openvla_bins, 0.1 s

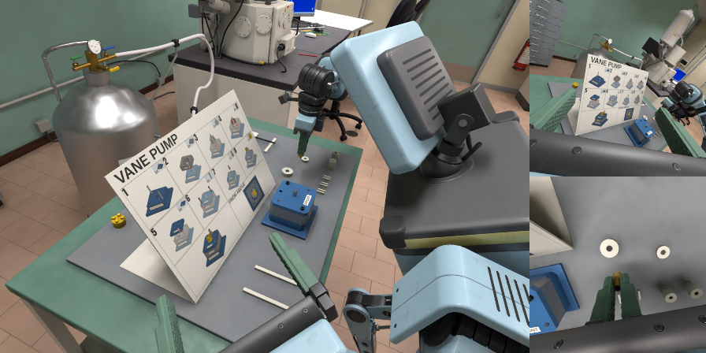R 111 -82 885, -9 78 62, 37 -55 75, 9. L -38 98 287, -41 -47 78, 87 -46 19, 110. Base. Camera 588, 9 -78 -62

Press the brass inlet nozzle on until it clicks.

121 134 111 128 128 128 1 128 128 128 128 128 128 255 128 128 128
